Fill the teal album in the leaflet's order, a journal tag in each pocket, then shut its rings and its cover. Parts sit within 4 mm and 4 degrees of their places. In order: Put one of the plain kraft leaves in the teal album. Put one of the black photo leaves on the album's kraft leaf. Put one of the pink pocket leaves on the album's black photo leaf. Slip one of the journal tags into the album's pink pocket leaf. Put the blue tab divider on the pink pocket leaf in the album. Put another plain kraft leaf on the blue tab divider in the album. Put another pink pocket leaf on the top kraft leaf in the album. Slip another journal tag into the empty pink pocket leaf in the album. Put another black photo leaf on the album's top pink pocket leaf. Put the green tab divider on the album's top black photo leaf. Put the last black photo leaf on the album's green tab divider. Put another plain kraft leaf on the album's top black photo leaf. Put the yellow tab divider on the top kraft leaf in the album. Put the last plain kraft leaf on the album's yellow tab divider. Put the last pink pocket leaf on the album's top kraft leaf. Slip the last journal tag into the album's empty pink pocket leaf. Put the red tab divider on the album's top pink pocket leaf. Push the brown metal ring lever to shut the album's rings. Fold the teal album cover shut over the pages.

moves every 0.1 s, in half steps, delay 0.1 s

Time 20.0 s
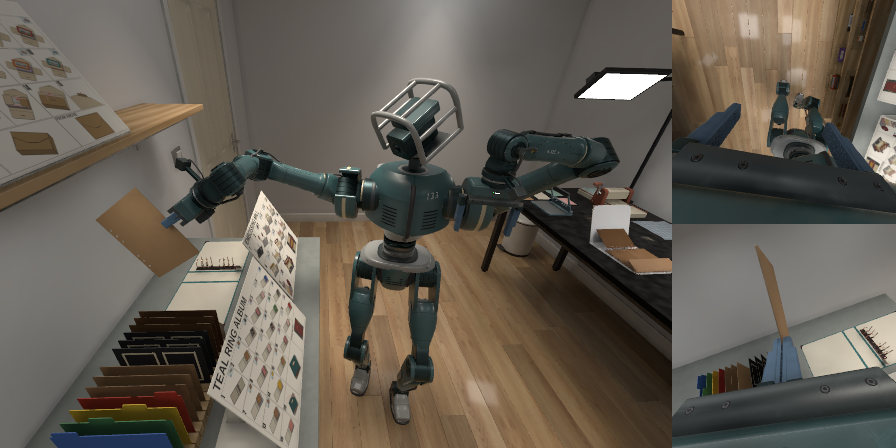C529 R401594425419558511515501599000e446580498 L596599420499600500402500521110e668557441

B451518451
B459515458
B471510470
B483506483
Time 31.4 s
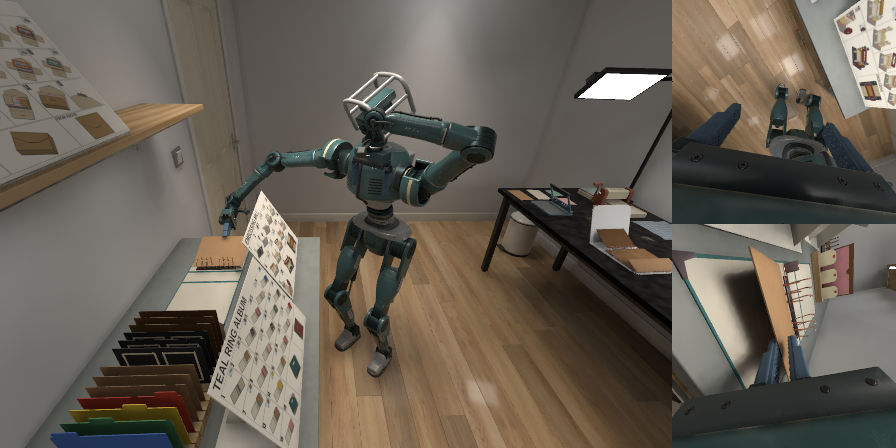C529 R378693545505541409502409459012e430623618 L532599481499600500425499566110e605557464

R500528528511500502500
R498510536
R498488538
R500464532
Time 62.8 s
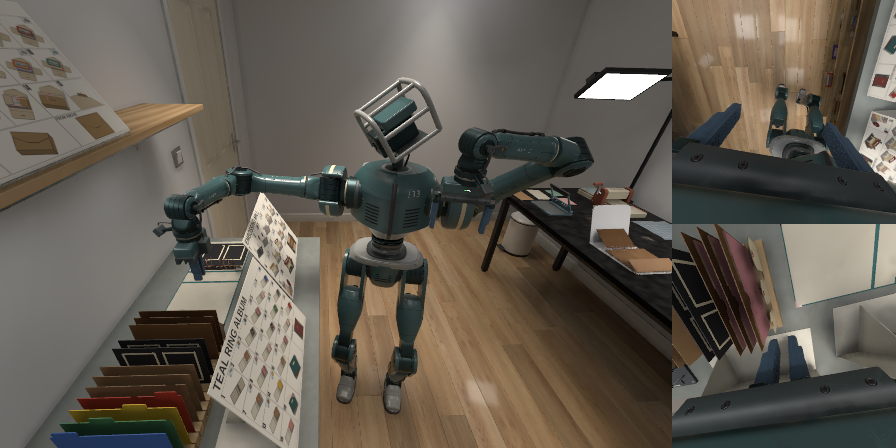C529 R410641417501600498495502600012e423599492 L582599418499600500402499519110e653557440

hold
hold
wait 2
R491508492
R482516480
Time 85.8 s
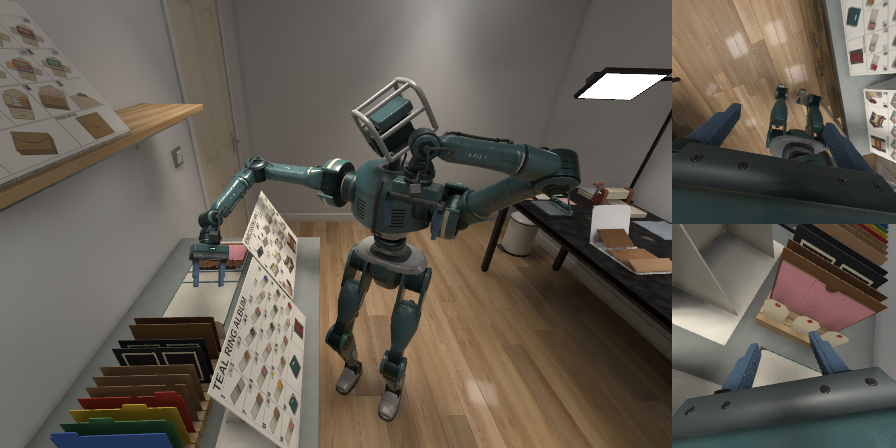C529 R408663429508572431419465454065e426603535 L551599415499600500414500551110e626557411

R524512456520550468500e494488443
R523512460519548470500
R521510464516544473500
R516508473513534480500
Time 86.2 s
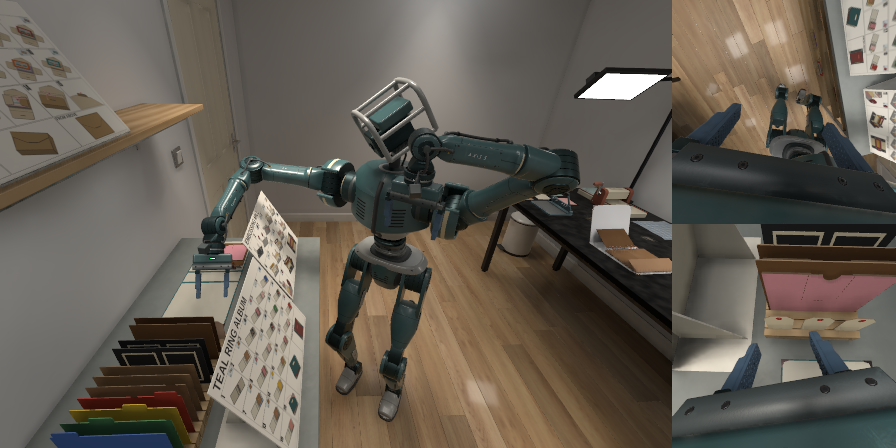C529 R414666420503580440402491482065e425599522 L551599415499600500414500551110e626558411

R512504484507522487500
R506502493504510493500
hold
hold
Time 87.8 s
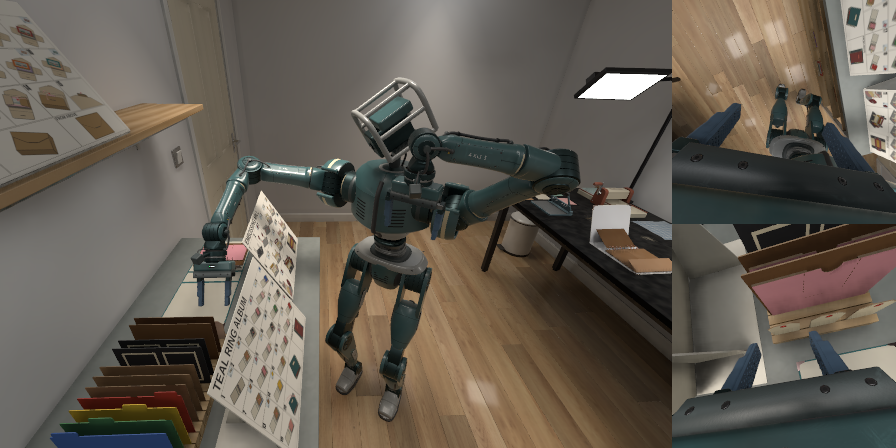C529 R415669416503583444400500496065e426599517 L551599415499600500414499551110e626558411

R500532484
R500534484500500502500
R502530484
R499528485
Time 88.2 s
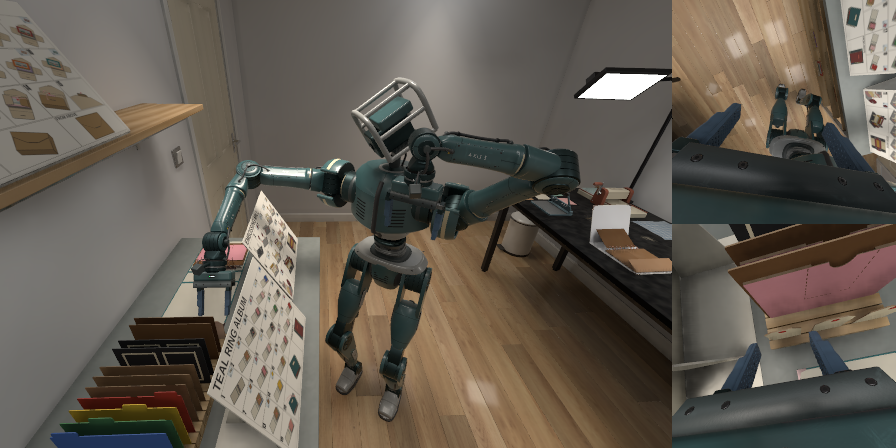C529 R415676413502583444400499495065e426602512 L551599415499600500414499551110e626558411

R501522486
R501518488
R500512490
R499508494
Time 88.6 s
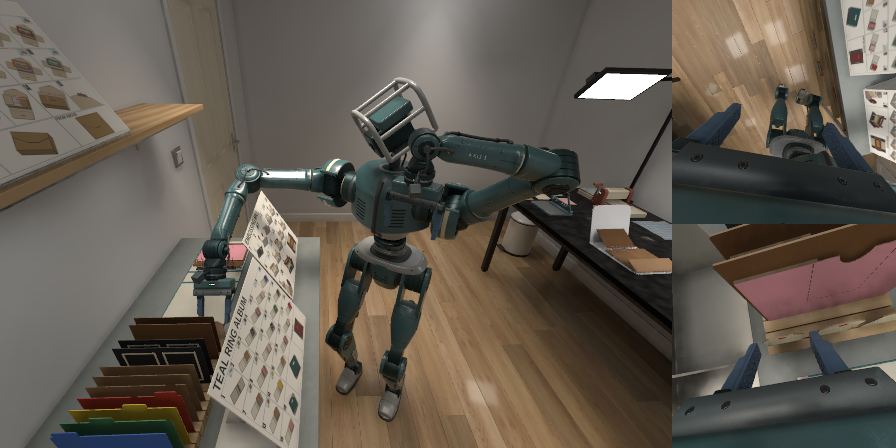C529 R416680410502583444400499495065e426604508 L552599415499600500414499551110e626558411

hold
R500500500
hold
hold
R500500500500500500494
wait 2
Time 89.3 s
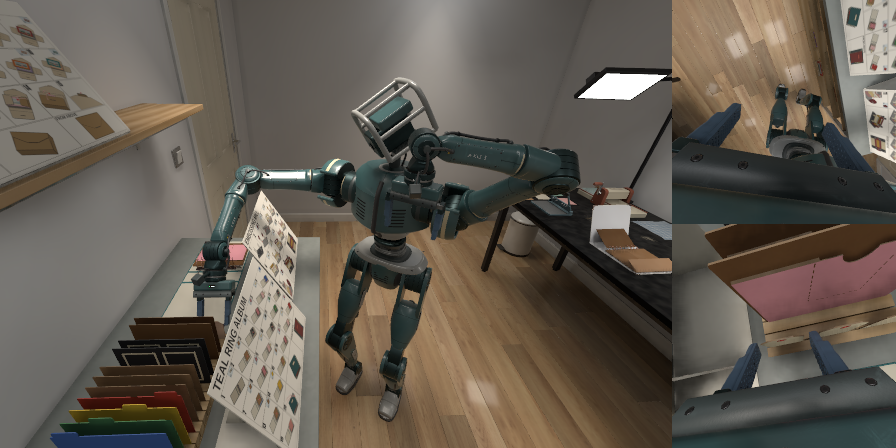C529 R416681409502582443400499495060e426604508 L551599415499600500414499551110e626558411

R500500500500500500494
hold
R500500500500500500494
hold
R500500500500500500494
hold
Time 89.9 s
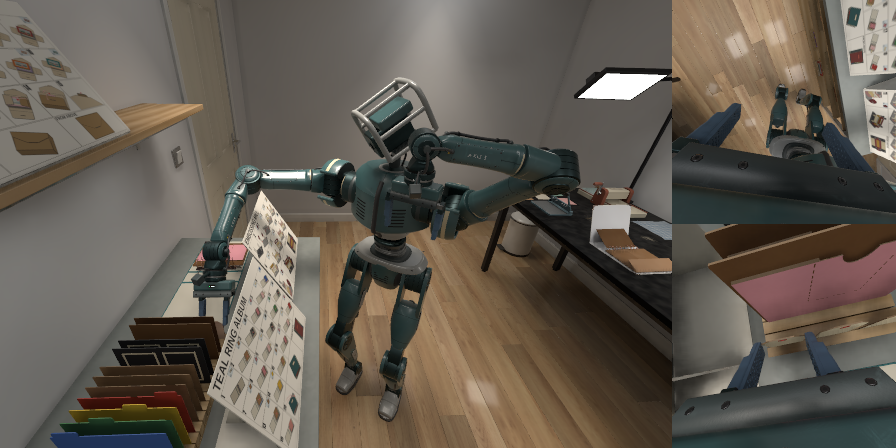C529 R416681409502582443400499495055e426604508 L551599415499600500414499551110e626558411

R500494500
R500486500
R500474502
R499468504500496502500
R493468513498486508500
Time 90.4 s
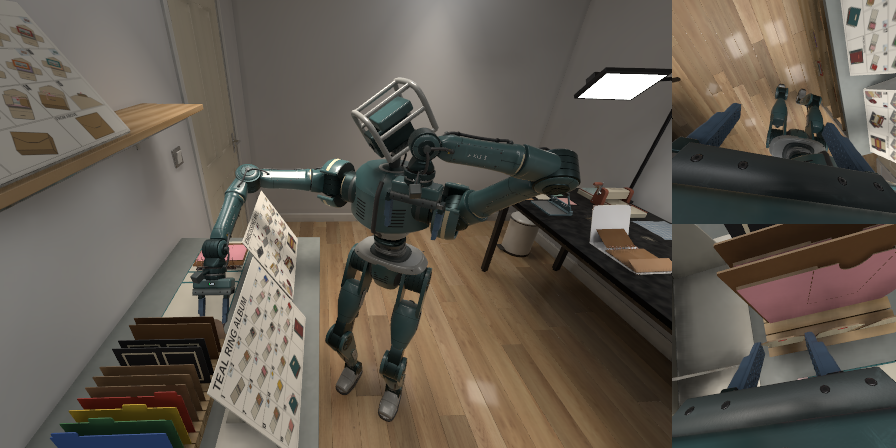C529 R416677410502582443400499495055e426602510 L551599415499600500414499551110e626558411

R488474526496474516500
R481474539494458527500
R479484555492448533500
R476490558492444535500
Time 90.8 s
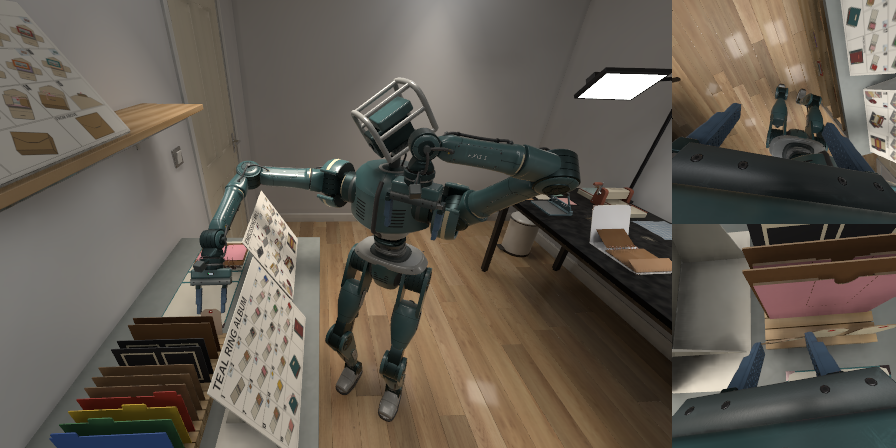C529 R412671416503581442405483473055e425603520 L552598415499600500414499551110e626557411

R475492558492444537500
R475492556492444537500
R475492558491444539500
R475490558489444539500
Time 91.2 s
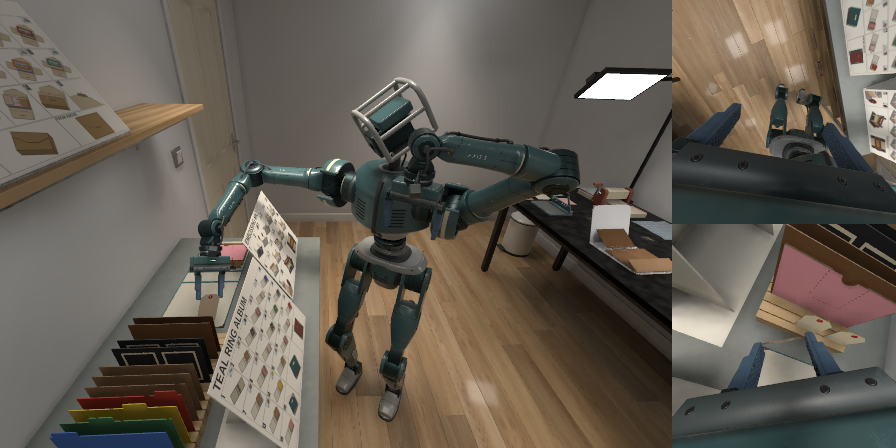C529 R407669429505578438432457440055e426607534 L552599415499600500414499551110e626558411

R475490558489444539500
R475490558489446541500
R475490558488446542500
R475490558488446542500
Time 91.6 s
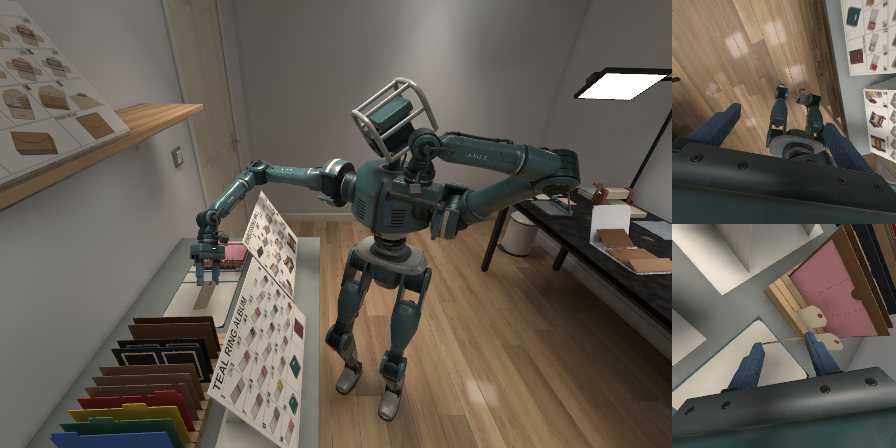C529 R401667441508575435476438426055e428610546 L551599415499600500414499551110e626558411

R473490557488446542500
R475490558488448544500
R475490558486448544500
R475490558486448544500
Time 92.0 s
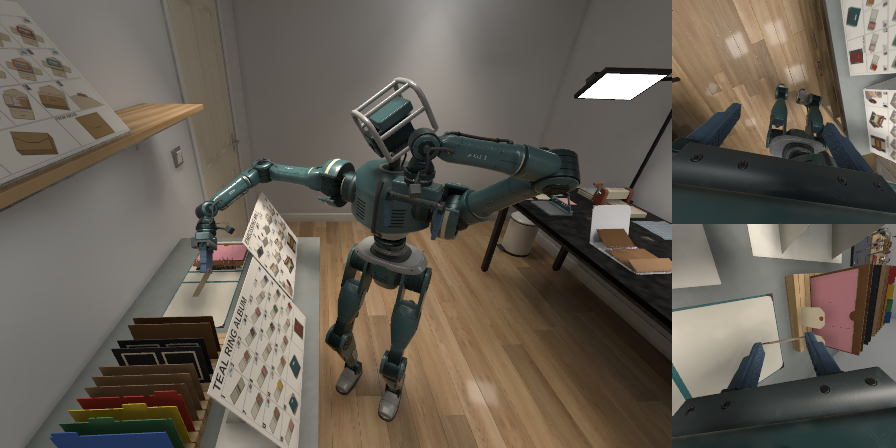C529 R396665454510572432526432432055e432611554 L551599415499600500414499551110e626558411

R475490558486448544500
R475490558485450546500
R475490558485450546500
R475490558485450546500
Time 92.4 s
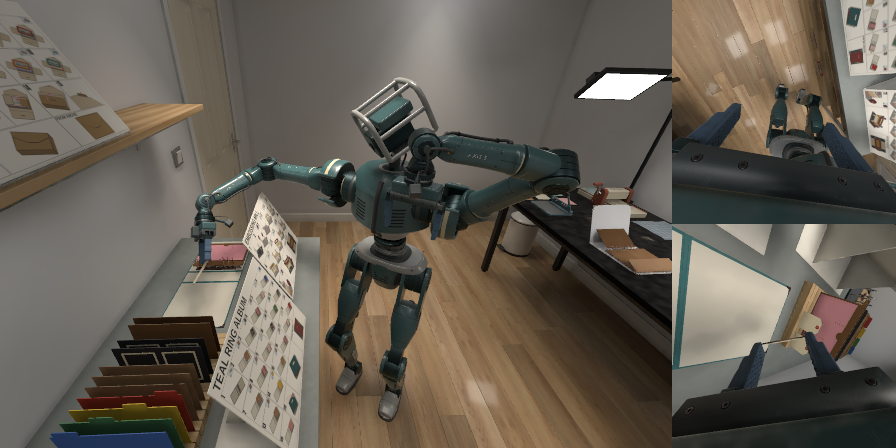C529 R390663467513569428569442457055e435611560 L551599415499600500414499551110e626558411

R475490558485452548500
R475490558483452547500
R475490558483452547500
R475492556483456547500
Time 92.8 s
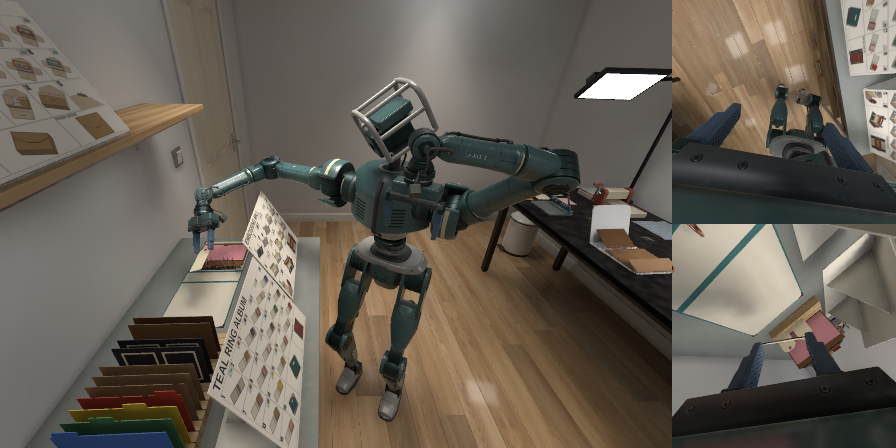C529 R384661479516565426595469492055e437611563 L552599415499600500414499551110e626558411

R478492550486460544500
R483494539489468532500
R488494524493478523500
R493498511495490511500
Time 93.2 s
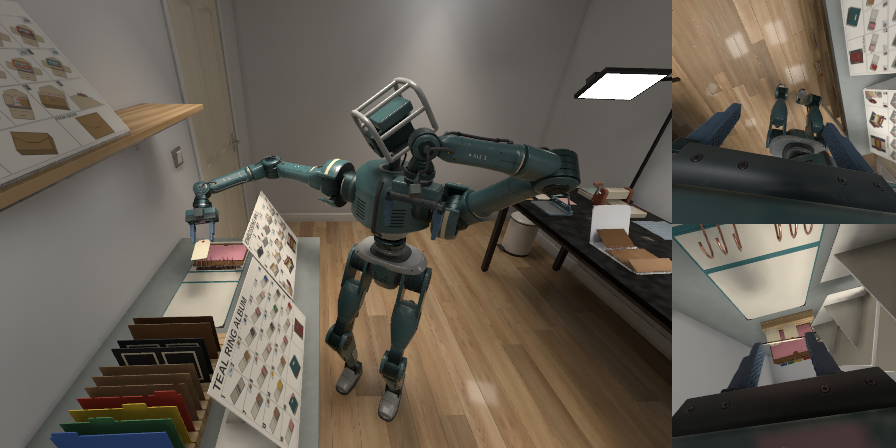C529 R380659489518562424598497520055e437611564 L552599415499600500414499551110e626558411

R497500503499498504500
hold
hold
B499499500
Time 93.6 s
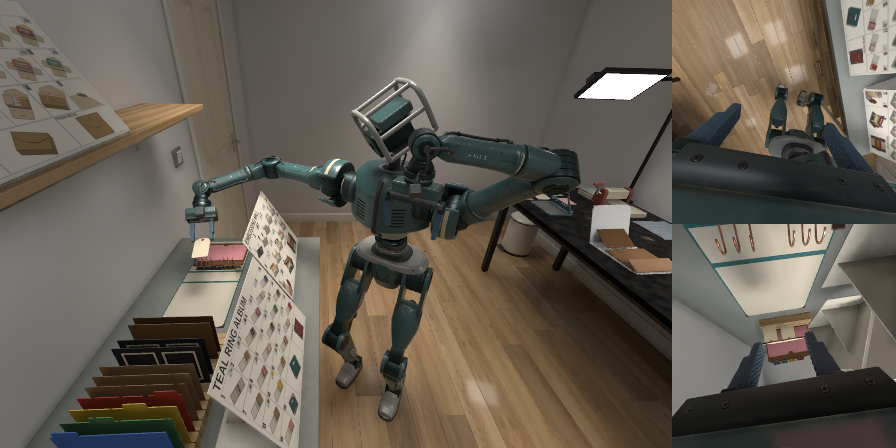C529 R380659490517562424597500522055e437611564 L552599415499600500414499551110e626558411

B495496497
B488490492
B479483485
B471476480
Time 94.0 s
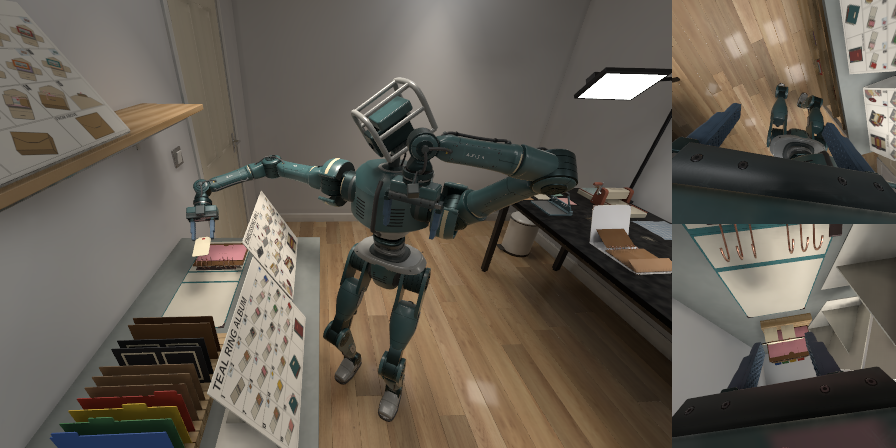C529 R379659497516563424598500521055e438611573 L550599419499600500415499552110e623558416

B465472476
B462469474
B460468473
B461468474
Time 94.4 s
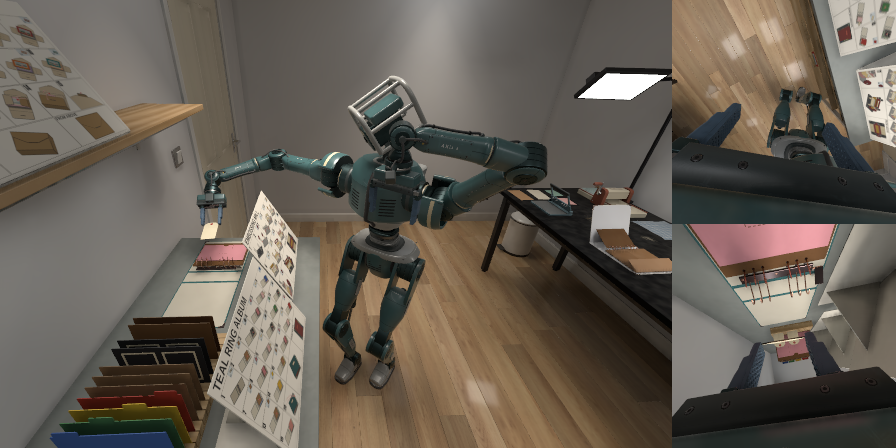C529 R376659530510562422599500513055e441611603 L541599440499600500419499559110e614558432

B463470476
B468474478
B475479482
B482485487
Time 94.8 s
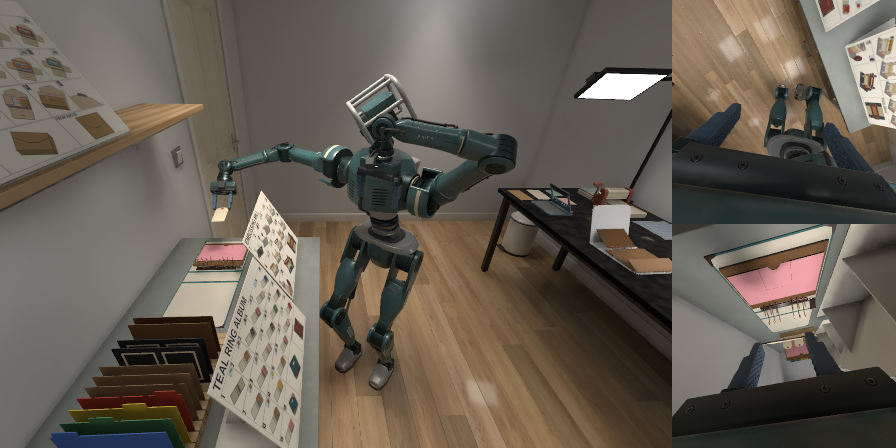C529 R376659563505562422600500506055e445611628 L534598461499600500423500564110e606557446

B491493494
hold
hold
hold
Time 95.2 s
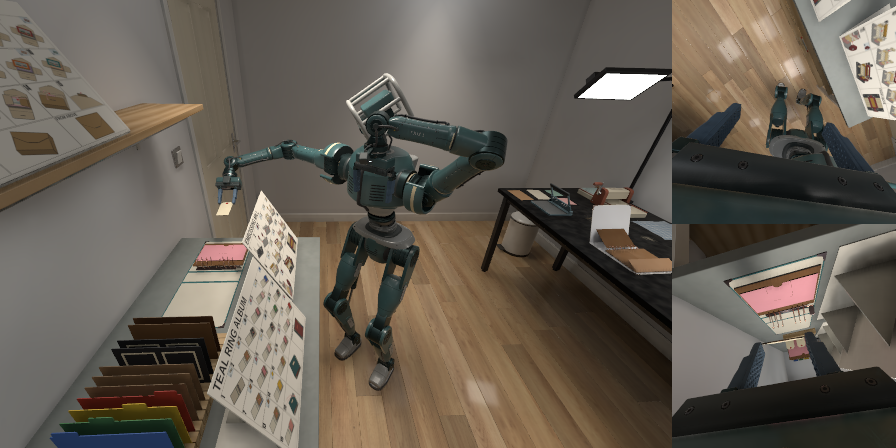C529 R377659569504562422600500505055e446611632 L533599465499600500424500565110e606557449

R500500502
hold
hold
R500502500
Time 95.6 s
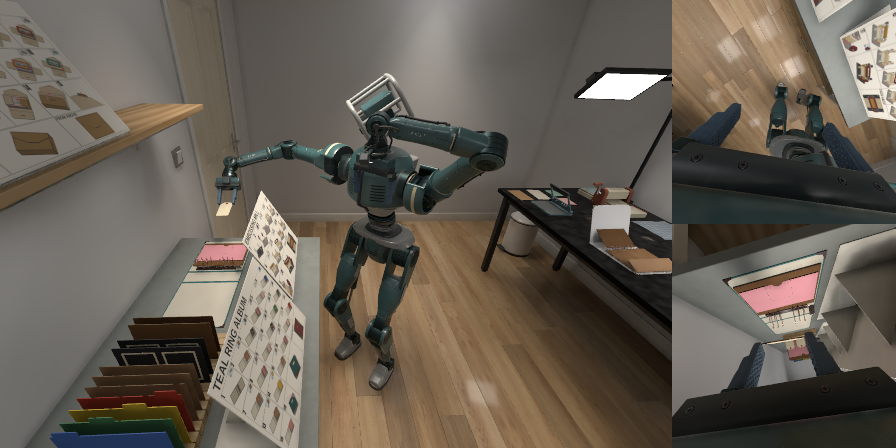C529 R377659569504562422600500505055e446611632 L533599465499600500424499565110e605558449

R500514500
R500532500
R500558500
R502580500
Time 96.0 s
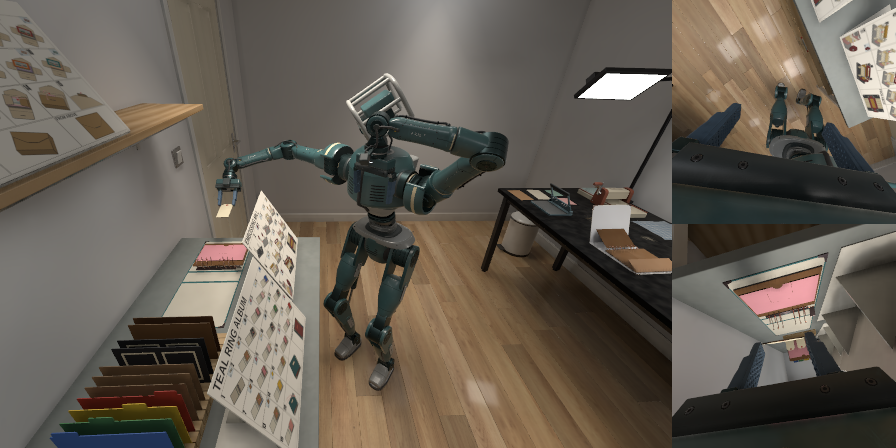C529 R377664569504562422600500505055e445612631 L533599465499600500424499565110e605558449

R502590502
R500588502
R500568502
R500544502
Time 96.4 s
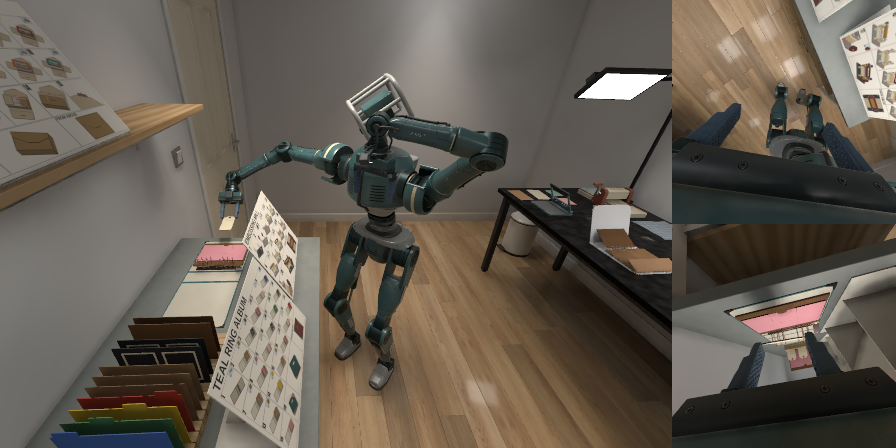C529 R377682569504562422600500505055e440614624 L533599465499600500424499565110e606558449

R500520502
R500506500
hold
hold
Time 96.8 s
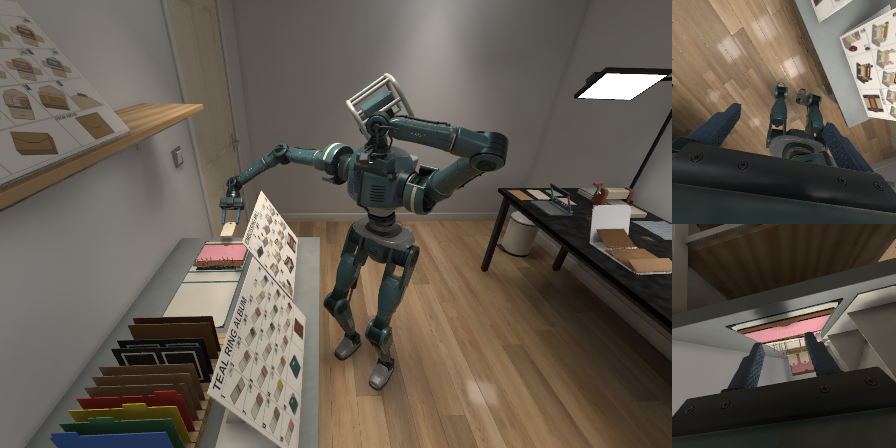C529 R377686570504562422600500505055e439614623 L533599465499600500424499565110e606558449

hold
hold
R500498498
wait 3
R500506500498500502500
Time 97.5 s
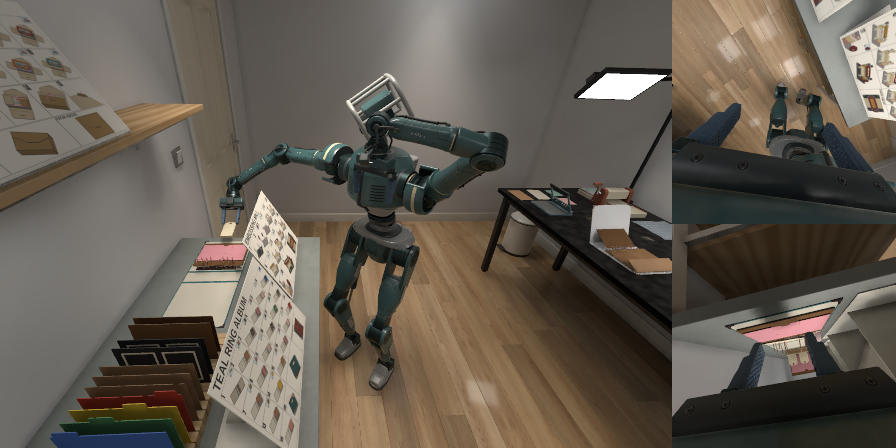C529 R377686569504562422600500505055e439614623 L533599465499600500424499565110e605558449

R498512498496500502500
R498520498494498502500
R498524498492498502500
R500528498492498504500
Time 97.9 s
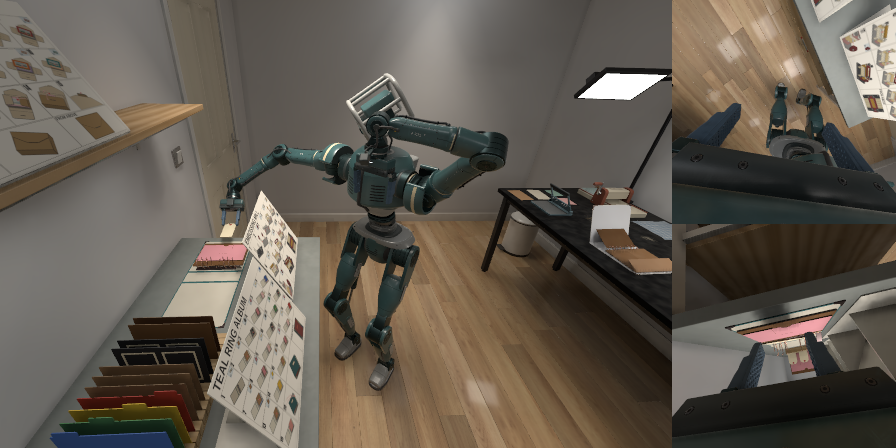C529 R377689569504560420600501506055e437616620 L533599465499600500424499565110e605558449

R500528498492498504500
R498526498492498502500
R498526498492498502500
R500522498
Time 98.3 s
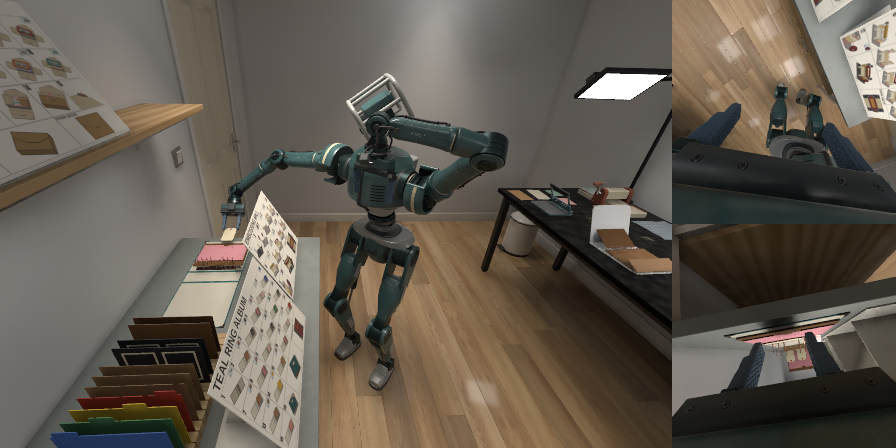C529 R377695568504554416600503507055e435622615 L533599465499600500424499565110e606558449

R500518498498500502500
R500512498
R500510496
R498506492
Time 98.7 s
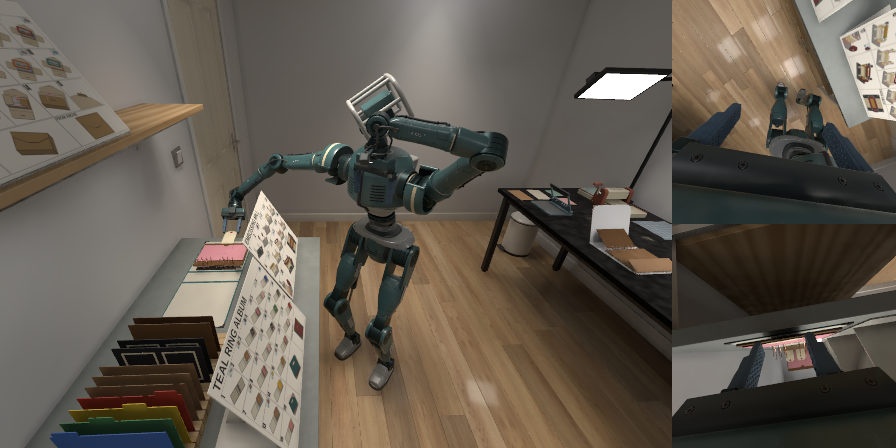C529 R377699568504553415600504507055e435624613 L533599465499600500424499565110e605558449

R501504488
R501502486
R501500484498500500500
R501500484
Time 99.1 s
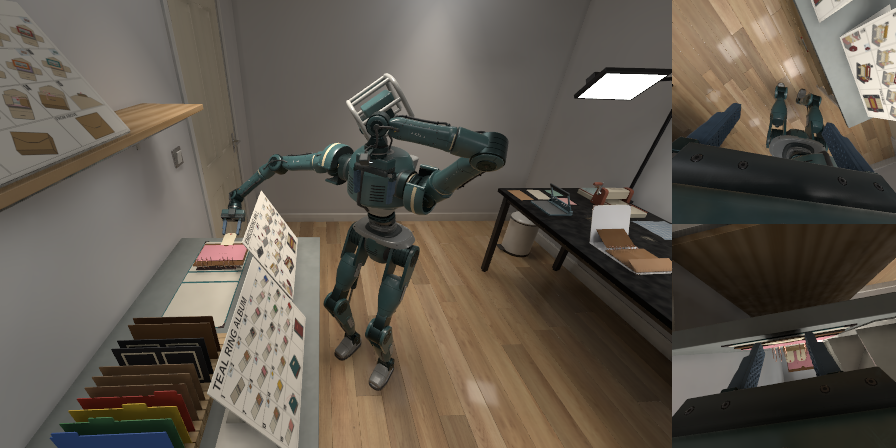C529 R377700565504553415600504507055e434624612 L533599465499600500424499565110e605558449

R501500484496500500500
R501500486
R500502490498500500500
R500500494
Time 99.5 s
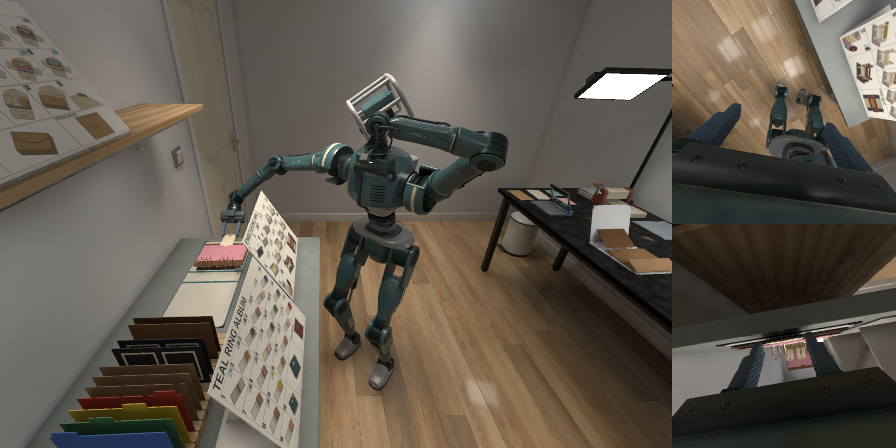C529 R377700562504551414600504507055e434625611 L533599465499600500424499565110e605558449

hold
hold
hold
R500500496498500500500
R500500490
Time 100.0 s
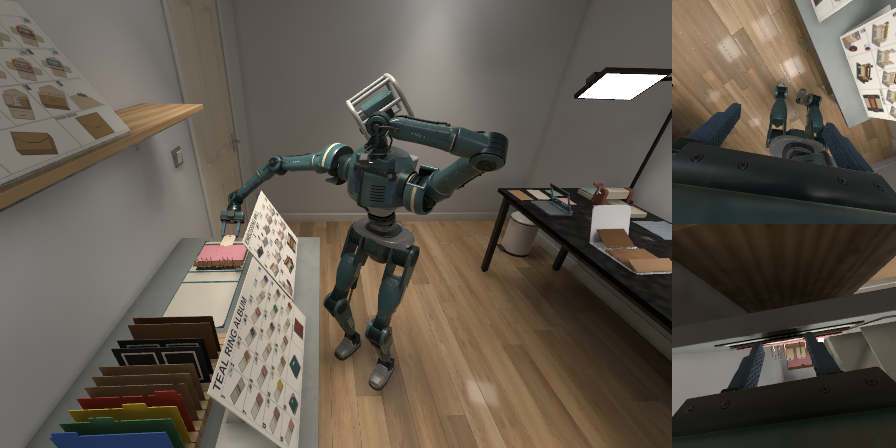C529 R377700562504551414600504507055e434625611 L533599465499600500424499565110e605558449

R501502480496500500500
R503502476496500500500
R503500474
R501498472498500500500e494494490
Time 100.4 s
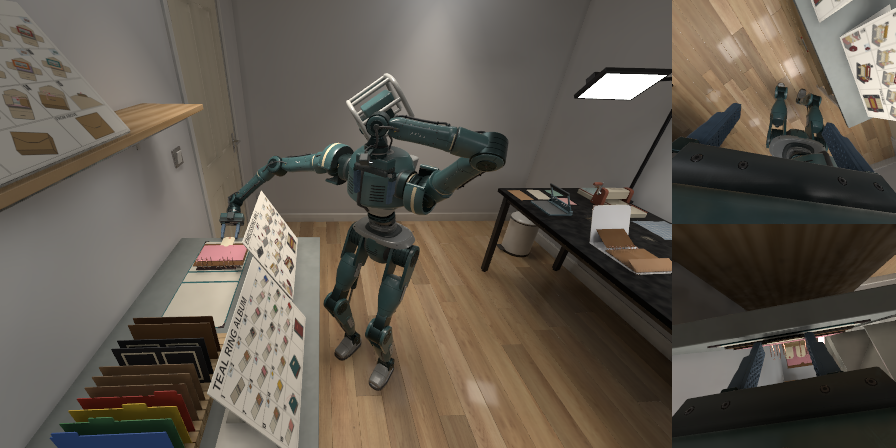C529 R378700557504549413600504507055e434626610 L533599465499600500424499565110e605558449

R501500470
R501500472
R503500478
R501500482
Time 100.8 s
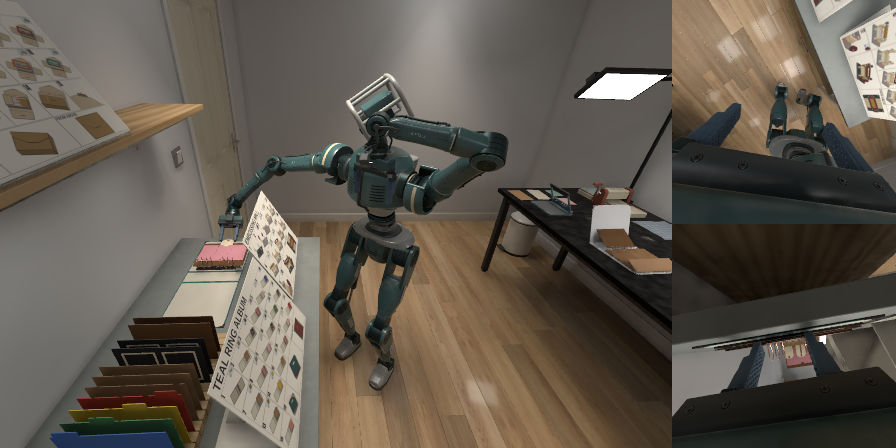C529 R378700551504548413600504507055e433625608 L533599465499600500424499565110e605558449

R501500486
R500498492
R500498496
hold
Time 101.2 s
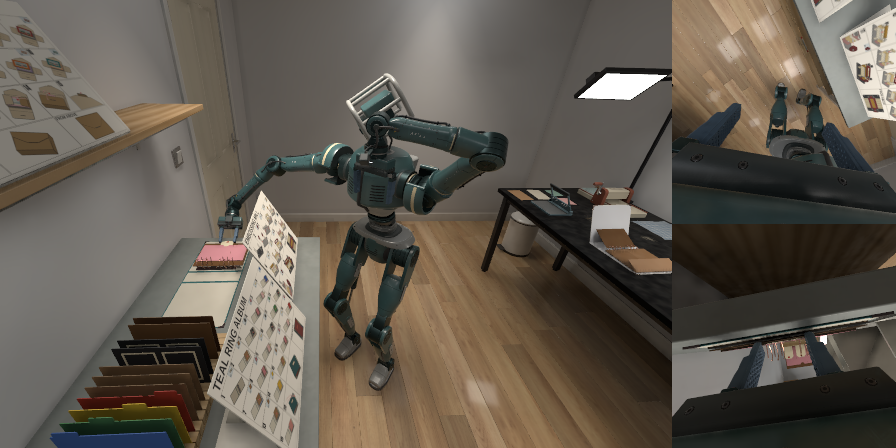C529 R378700549504548412600504507055e432625608 L533599465499600500424499565110e605558449

hold
R500500500500500500511
hold
hold
hold
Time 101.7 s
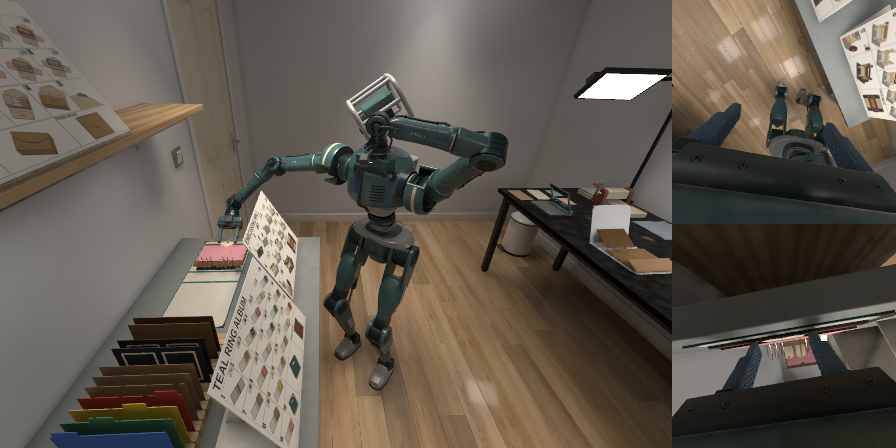C529 R378700549504548412600504507066e432625608 L533599465499600500424499565110e605558449

R500498500
R500492502
R500478502
R500462504
R500442508
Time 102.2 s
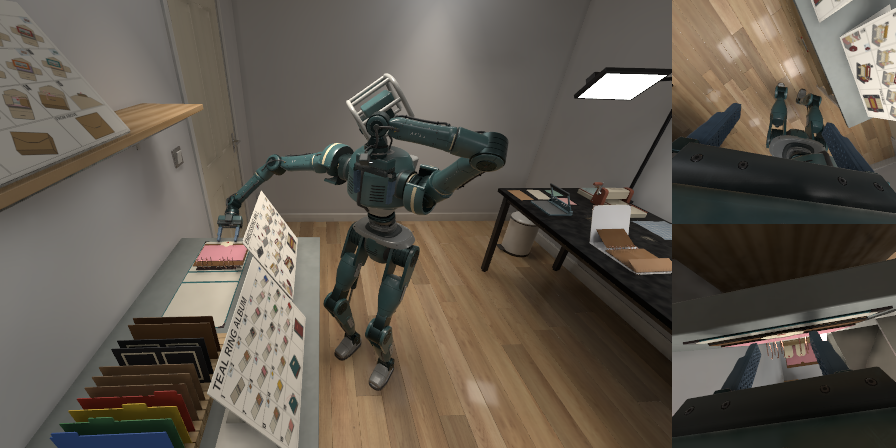C529 R378696549504548412600504507066e433622611 L533599465499600500424499565110e605558449

R502426510502498502500
R504414510508494506500
R504408510514492509500
R506406508516492511500
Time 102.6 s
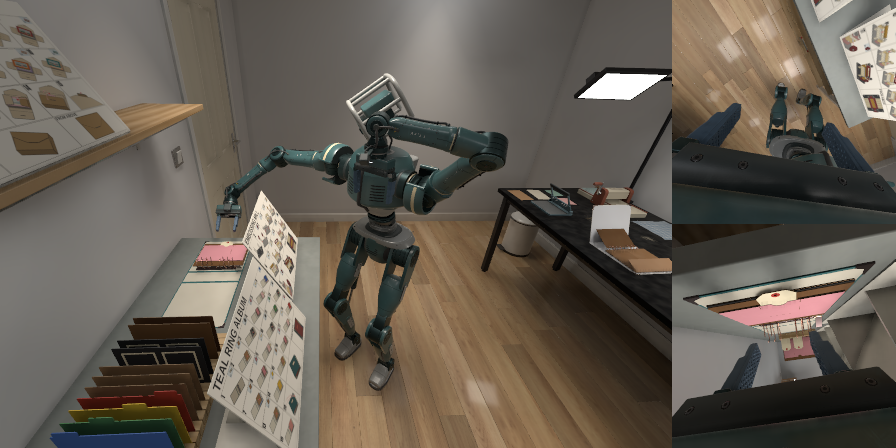C529 R378680551504552415599507510066e439613622 L533599465499600500424499565110e605558449

R506404508517490513500
R506404508519488513500
R506404508519488513500
R506408508519490513500
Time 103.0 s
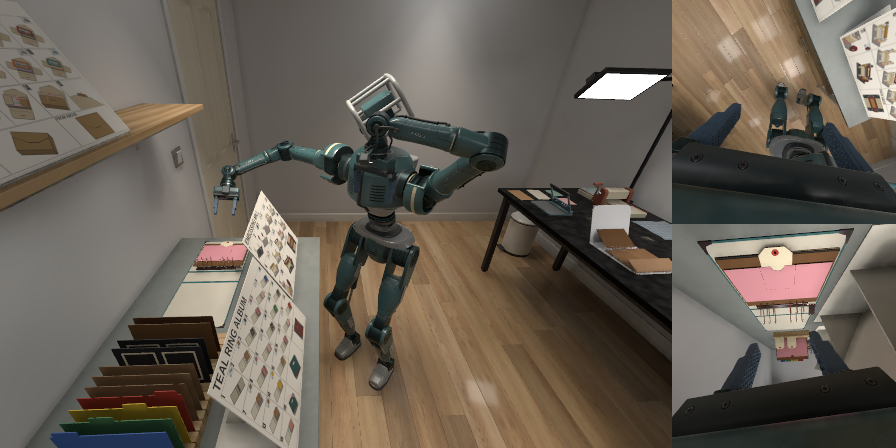C529 R379659553505563422597515518066e444611629 L533599465499600500424500565110e605558449

R506412508517490513500
R504426506514492511500
R502448502510494506500
R500470500506496504500
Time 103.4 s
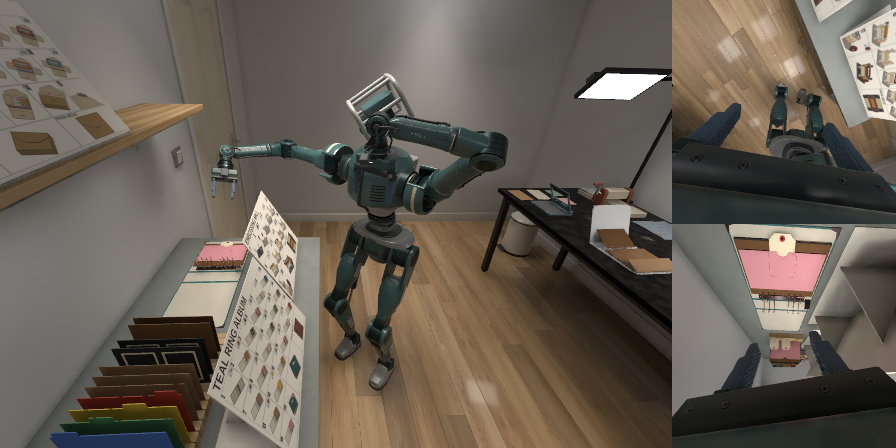C529 R380641555503572430594521526066e444610629 L533599465499600500424499565110e605558449

R500488500
hold
hold
hold
hold
